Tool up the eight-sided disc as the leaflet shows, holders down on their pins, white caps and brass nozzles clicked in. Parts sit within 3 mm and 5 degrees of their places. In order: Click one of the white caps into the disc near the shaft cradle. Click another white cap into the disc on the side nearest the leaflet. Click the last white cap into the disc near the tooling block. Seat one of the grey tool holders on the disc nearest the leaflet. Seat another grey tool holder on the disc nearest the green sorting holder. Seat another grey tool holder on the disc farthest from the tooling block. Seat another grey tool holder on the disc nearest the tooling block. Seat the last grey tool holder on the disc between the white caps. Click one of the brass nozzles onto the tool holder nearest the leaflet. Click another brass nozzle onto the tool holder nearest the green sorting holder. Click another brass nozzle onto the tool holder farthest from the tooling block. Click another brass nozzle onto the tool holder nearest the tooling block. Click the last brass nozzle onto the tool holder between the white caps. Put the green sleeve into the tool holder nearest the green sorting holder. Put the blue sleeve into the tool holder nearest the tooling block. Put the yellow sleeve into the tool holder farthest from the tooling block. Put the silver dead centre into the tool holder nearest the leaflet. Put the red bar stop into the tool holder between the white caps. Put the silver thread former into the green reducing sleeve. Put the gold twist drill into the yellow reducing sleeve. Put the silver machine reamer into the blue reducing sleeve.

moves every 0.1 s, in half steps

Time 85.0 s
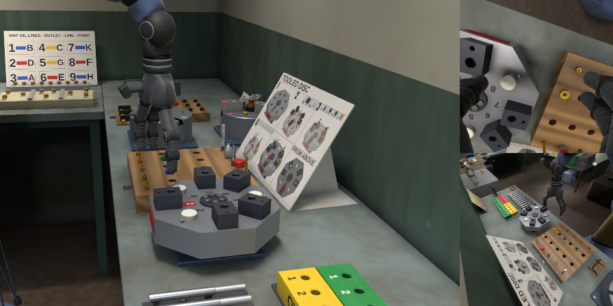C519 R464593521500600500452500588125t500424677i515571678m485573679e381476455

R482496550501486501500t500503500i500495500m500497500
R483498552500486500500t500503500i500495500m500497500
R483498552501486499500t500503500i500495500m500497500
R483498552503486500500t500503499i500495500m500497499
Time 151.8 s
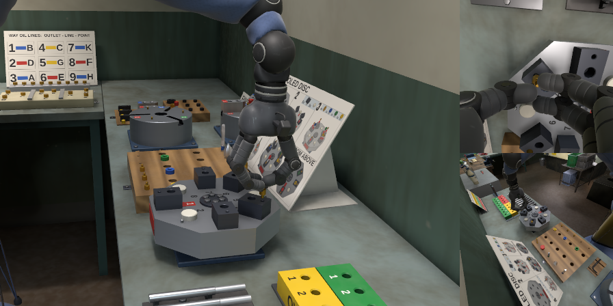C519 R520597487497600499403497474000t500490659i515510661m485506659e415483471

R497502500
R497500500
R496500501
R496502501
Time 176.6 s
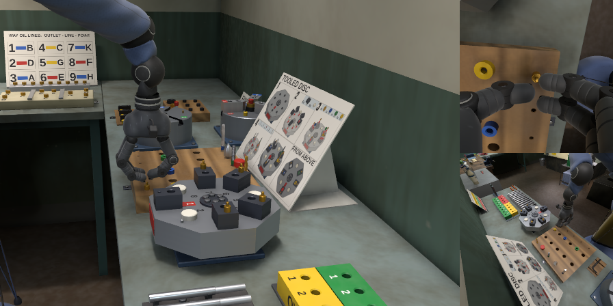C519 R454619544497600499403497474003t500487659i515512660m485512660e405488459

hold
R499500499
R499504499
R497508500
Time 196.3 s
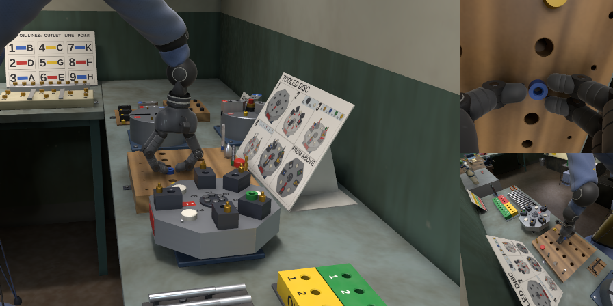C519 R466624570489599496406489466019t500479659i515520660m485520661e430483488

Rt500504500i500495500m500494499
Rt500503500i500495500m500494500
Rt500498500i500495500m500499500
Rt500500498i500498499m500499499
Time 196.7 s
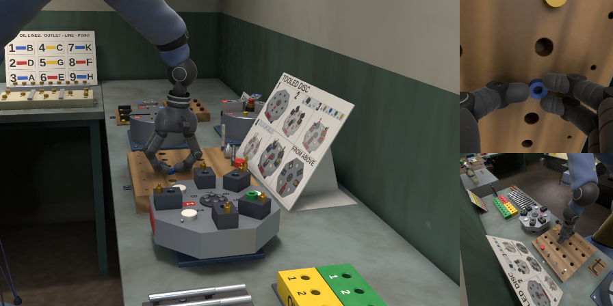C519 R466624570489599496406489466013t500481660i515516661m485516661e430483488

Rt500505496i500496497m500496497
Rt500508495i500495496m500495496
Rt500507497
Rt500507497i500494497m500493497
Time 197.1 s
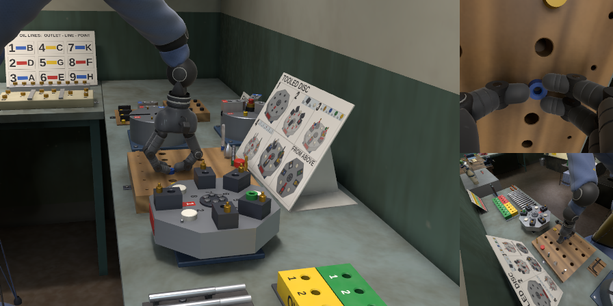C519 R466624570489599496406489466012t500481658i515516660m485516660e430483488

R497488500
R497478500
R499466501
R500456500
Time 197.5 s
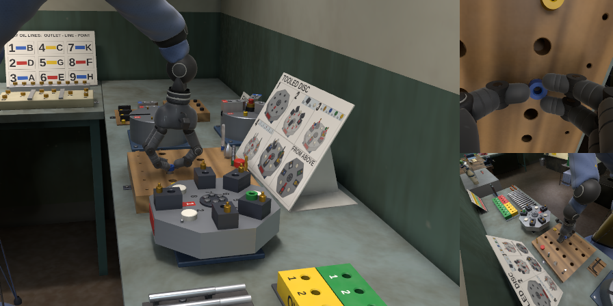C519 R466620570489599497406489467012t500481658i515516660m485516660e428482487

R499444499
R500434494
R505422485t500508496i500493496
R514414471t500509496i500492496m500492496
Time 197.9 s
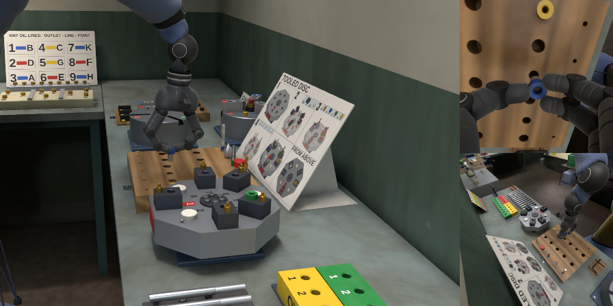C519 R467607568490599497406489467012t500481658i515516660m485516660e421476485

R523416454t500510495i500491495m500491495
R530428439e454472486
R536446427m500490495
R539458419
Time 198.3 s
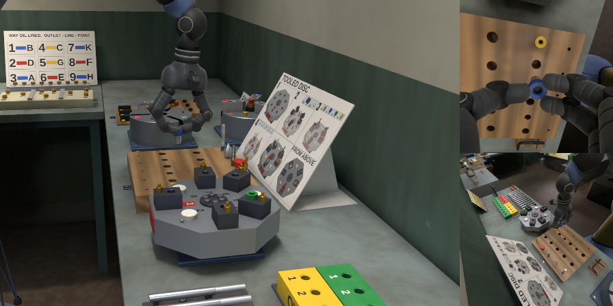C519 R473592556489599497406489467012t500481658i515516660m485516660e410470481

R541472415
R542482414
R542494414
R542502414
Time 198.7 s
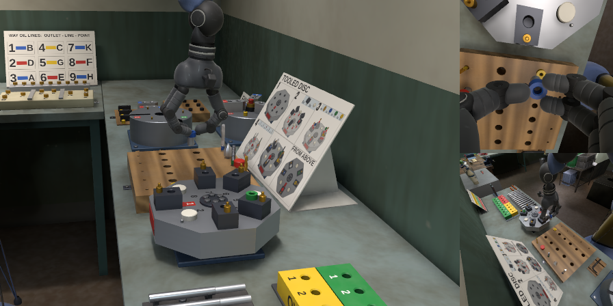C519 R483588537489599498406489467012t500481658i515516660m485516661e405470477

R541514415
R536524425
R524532450
R511532476
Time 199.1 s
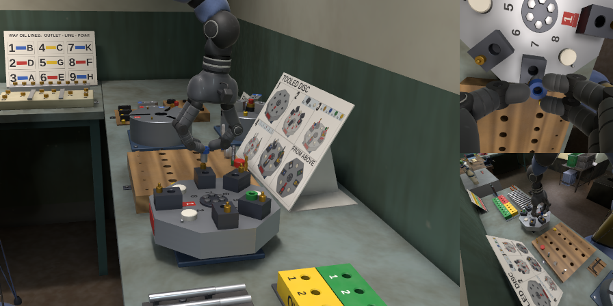C519 R491593522489599498406489467012t500481658i515516660m485516661e406473474

R502518493
Rt500507497i500493496m500493496
Rt500506497
hold
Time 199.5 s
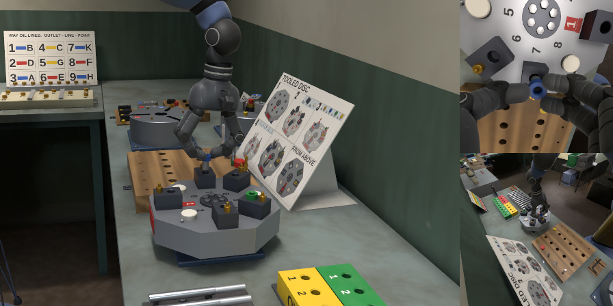C519 R491595521489599497406489467012t500481658i515516660m485516661e407474474

R497498500
R499502501
R497504503503500497500
R497504503
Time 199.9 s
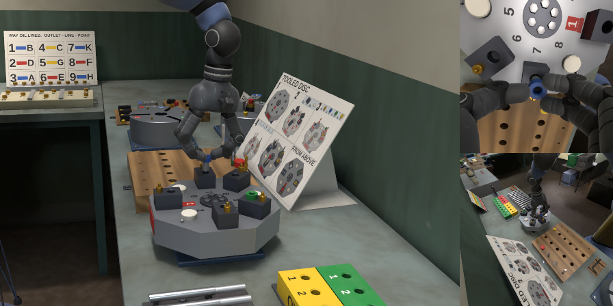C519 R491596521490599497406490467012t500481658i515516660m485516661e407475473

R496504501
R496508501
R496510501
R497512500
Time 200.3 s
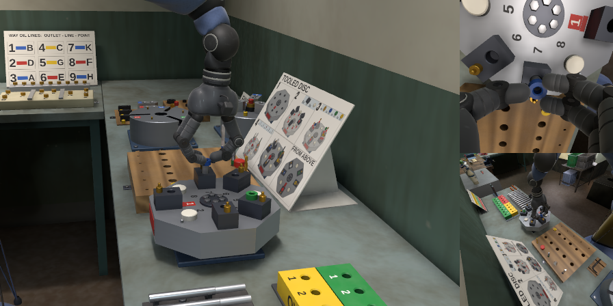C519 R491599521490600498406490467012t500481658i515516660m485516661e407476471

R497512500
R497514500
R497512500
R496510501
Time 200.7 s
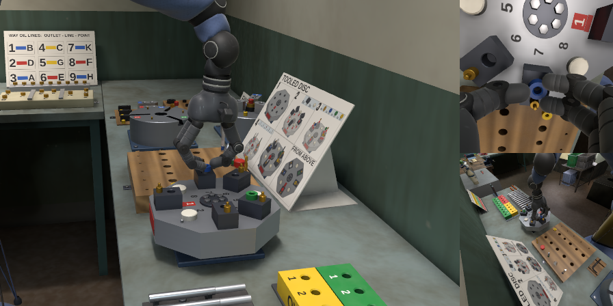C519 R491602521490600498406490467012t500481658i515516660m485516660e409478471

R497506503
hold
hold
R497496500t500505499i500494497m500494497
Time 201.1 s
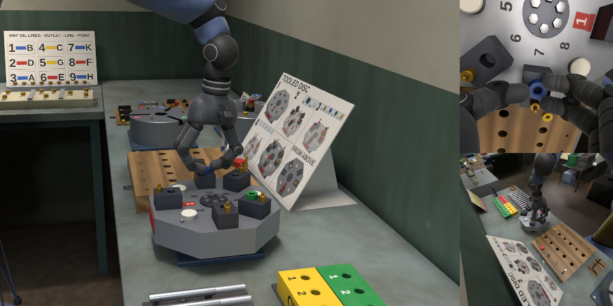C519 R491603521490600498406490467012t500481658i515516660m485516660e409479470

Rt500502499i500498499m500498499
R497494500t500499500i500501500m500501500
R496492501t500498500i500502500m500503500
R496480504t500496500i500504500m500504500
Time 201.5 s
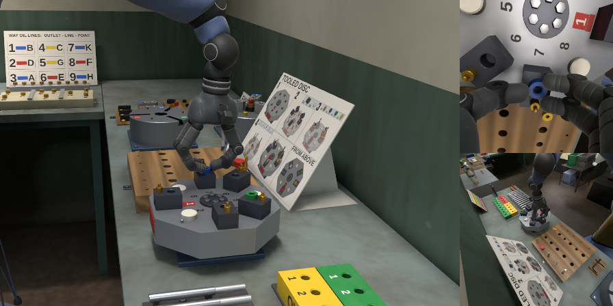C519 R491603521490600498406490467014t500480659i515517660m485516661e409478470

R490468510t500495500i500506500m500506500
R472466532500504500500m500506500
R455476554500506500500m500504500
R443494568499506501500
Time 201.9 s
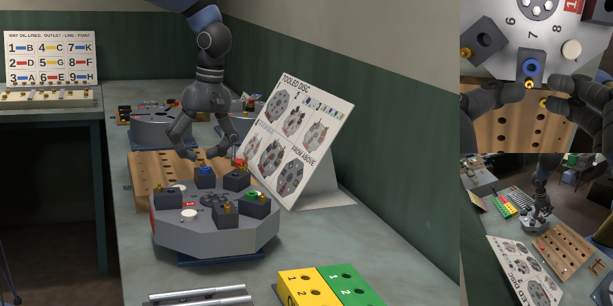C519 R486598528491600498406490469024t500476658i515522661m485523661e406476471

R441512572499508501500
R446536568499508501500
R450554558501506501500
R465572539501504501500e540542496
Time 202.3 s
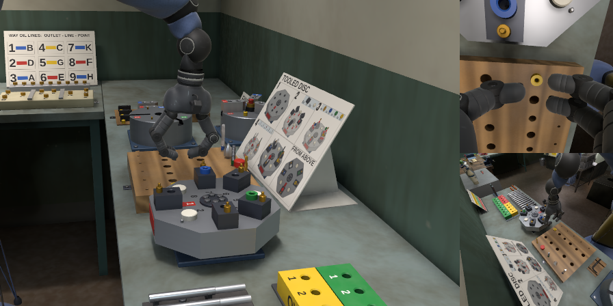C519 R474605542490599497404489474025t500475658i515523661m485523661e411479471

R481578521
R490572510
R494556503
R497536500
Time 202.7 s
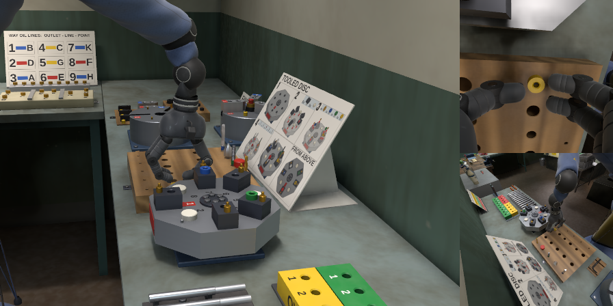C519 R472621545489599497404489474025t500475659i515523661m485523661e418487470

R497520500
R497508500
hold
R499498501
hold
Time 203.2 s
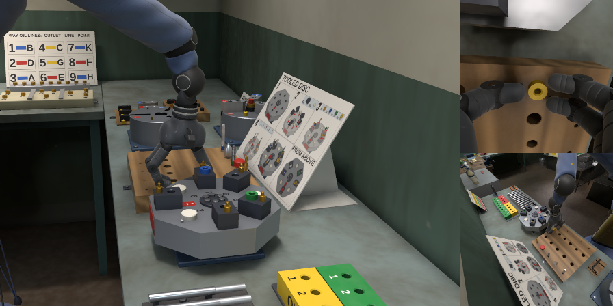C519 R472624544489599497404489474025t500475659i515523661m485523661e419489470

Rt500506500i500495499m500495499
Rt500507500m500494499
Ri500494500
Ri500495500m500495500
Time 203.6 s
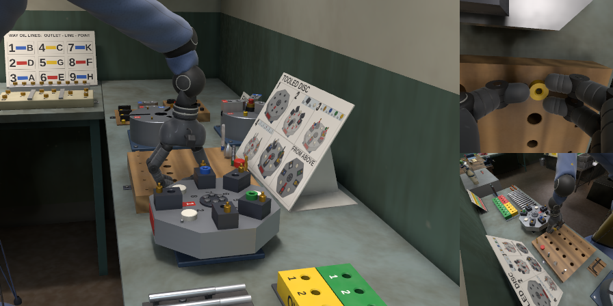C519 R472624545489599497404489474015t500481659i515518660m485518660e419489470

Rt500498500i500495500m500500501
Ri500495500
Rt500502498i500498498m500497498
Rt500506496i500496497m500494497
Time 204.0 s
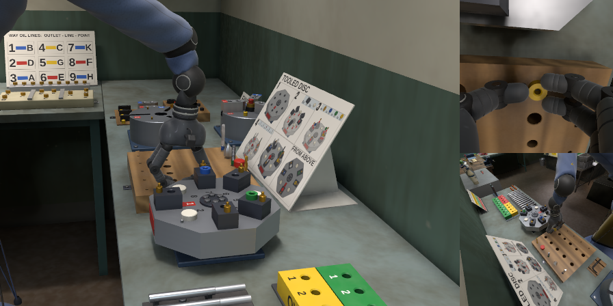C519 R472624545489599497404489474013t500480658i515514660m485518660e419489470

R499494501t500505498i500499498m500496498
R499486501t500504498i500497499m500495498
R497478500t500505497i500496498m500494497
R497468500t500506497
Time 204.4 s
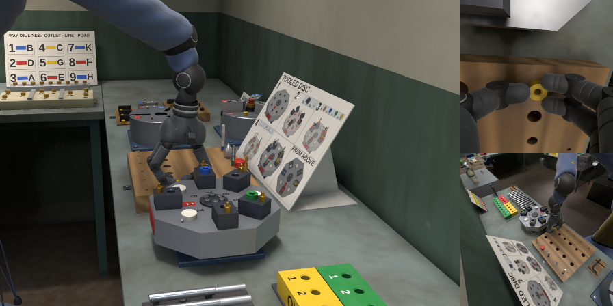C519 R472622545489599497404489474012t500481658i515514659m485517660e418488470

R497458500t500507497i500495498m500492497
R500442497
R503432492499502501500t500508496i500494497m500491496
R509426472t500509496i500493497m500490495
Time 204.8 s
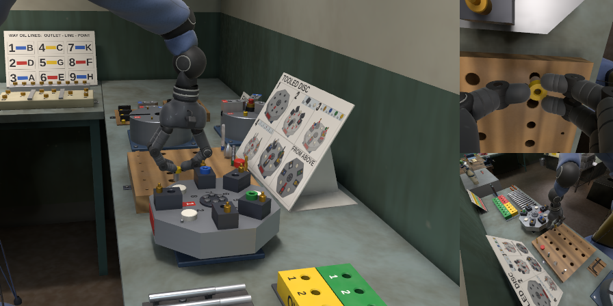C519 R473611544489599497404489475012t500481658i515514660m485517661e413483470

R520424451t500510495i500492496m500490494
R527432433500502500500
R532446420500504500500
R535460415e473482498
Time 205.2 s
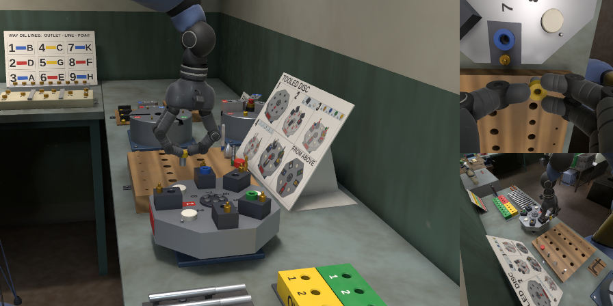C519 R479597530489599498403489477012t500482658i515514660m485517661e404477468

R537468411497502500500e481482504
R537476411497504500500e489488502
R538482409
R538486406499504499500
